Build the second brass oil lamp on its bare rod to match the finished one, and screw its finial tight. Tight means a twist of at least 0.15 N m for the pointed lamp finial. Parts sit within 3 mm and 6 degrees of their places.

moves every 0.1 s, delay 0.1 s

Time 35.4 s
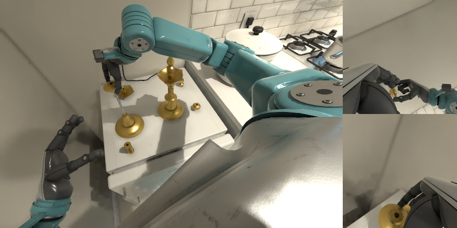C553 R450576336475595481438499578033t515513624i515578626m506544563e544557341 L449568285570465562566500425096t515512623i521394624m504394625e439606168 E457553

R502518501494500508500
R502521501493500508500
R501528501494500507500
R501535501
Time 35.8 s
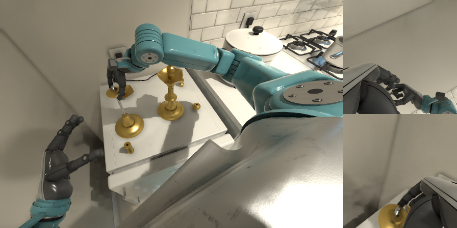C553 R450583336465590473438499578033t515513624i515578626m506544563e552562339 L449568285570465562566500425096t515512623i521394624m504394625e439606168 E457553

R501539500499500502500e510513492
R500538500e507512492
R500536500e505513492
R500532500e503512493
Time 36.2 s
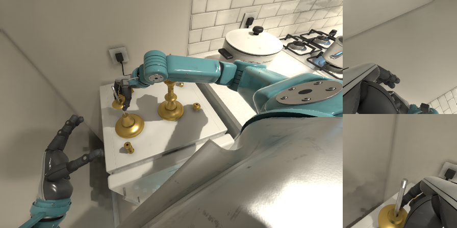C553 R450599336462588471438499578033t515513624i515578626m506544563e556568335 L449568285570465562566500425096t515512623i521394624m504394625e439606168 E457553

R500528500e502510494
R500522500e501508495
R500514500
R500509500
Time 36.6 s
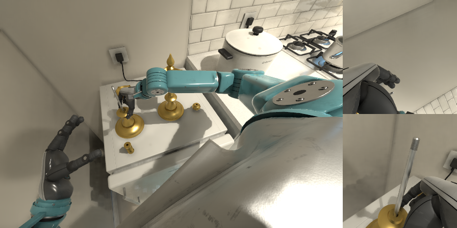C553 R450611336462588471438499578033t515513624i515578626m506544563e557573332 L449568285570465562566500425096t515512623i521394624m504394625e439606168 E457553

hold
hold
hold
Rt501515498i501485497
Rt500505500i500495500
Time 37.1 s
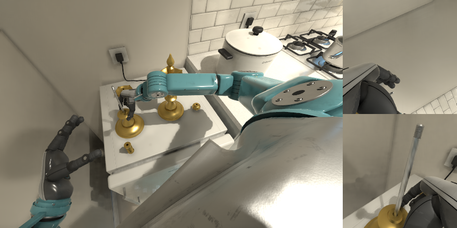C553 R450613336462588471438499578033t515513624i515578626m506544563e557574332 L449568285570465562567500425096t515512623i521394624m504394625e439606168 E457553

Rt500499500i500501500
R500501500500499500500t500499500i500501500
Rt500498500i500502500
R500500500t500498500i500502500
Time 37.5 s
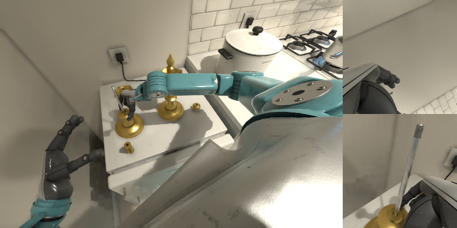C553 R450613336462588470437499578036t515512624i515580626m506544563e557573332 L449568285570465562566500425096t515512623i521394624m504394625e439606168 E457553

Rt500494500i500506500m500500502
R501499500t500490500i500511500m500499506
R507495504500501500500t500486500i500515500
R514490508500502499500t500485500i500513500m500500506
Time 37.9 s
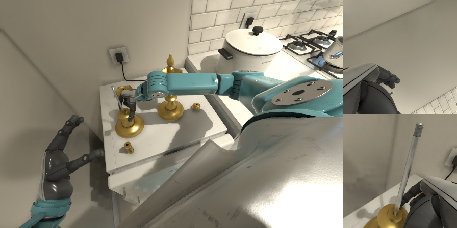C553 R450613336462588470437499578047t515504625i515589626m506544566e557573332 L449568285570465562566500425096t515512623i521394624m504394625e439606168 E457553

R518485508501501498500t500486499i500514498m500500506
R519481505503501496500
R518479498505501493500m500500503
R514479492506502492500
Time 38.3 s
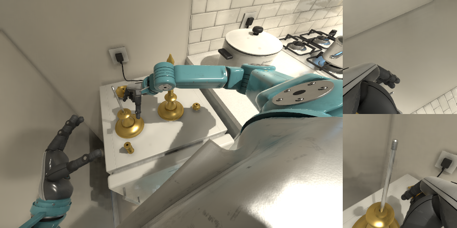C553 R458606339465590474439500579070t515488623i515603624m506543573e563568333 L449568285570465562566500425096t515512623i521394624m504394625e439606168 E457553

R508486492504501495500m500500501
R503495497
hold
hold
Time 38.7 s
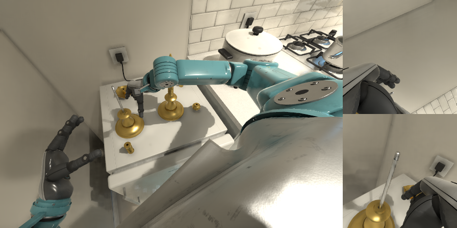C553 R461601336470593479440499580071t515488623i515604624m506543574e563566334 L449568285570465562566500425096t515512623i521394624m504394625e439606168 E457553

hold
Ri501502499m500500501
Ri503502500m499501514
Ri506502500m498514535
Ri507503500m499544547
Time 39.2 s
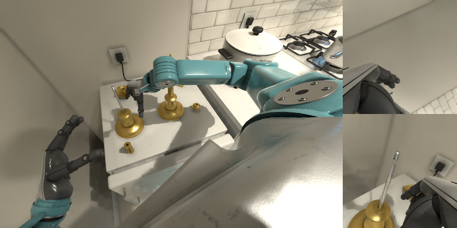C553 R461602336470593478440499580071t515488623i517604624m506543583e563566334 L449568285570465562566500425096t515512623i521394624m504394625e439606168 E457553

Ri506501500m501554535
Rm502548515
Rm502526502
Rm501512500
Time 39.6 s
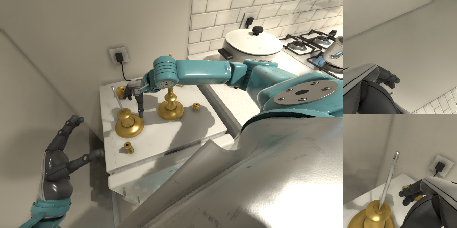C553 R461602336470593478440499580096t515488623i524605624m506599626e563566334 L449568285570465562566500425096t515512623i521394624m504394625e439606168 E457553

Rt500501500i500499500m500499500
R502497495501500499500t500506501i500494501m500491500
R505492487501500498500t500511501i500489501m500488500
R508492476499499500500t500515501i500486501m500488500
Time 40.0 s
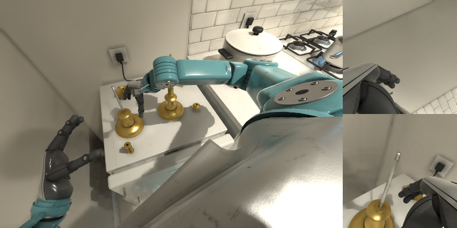C553 R462601335471594479440499580094t515491624i524601625m506599625e563565334 L449568285570465562566500425096t515512623i521394624m504394625e439606168 E457553

R511497468497497504500t500514500i500488500m500488500
R512509467494496508500t500513500i500489500m500488500
R510521472491496511500t500507500i500490500m500494500
R504529476489497511500t500507500i500496500m500495500e522505487
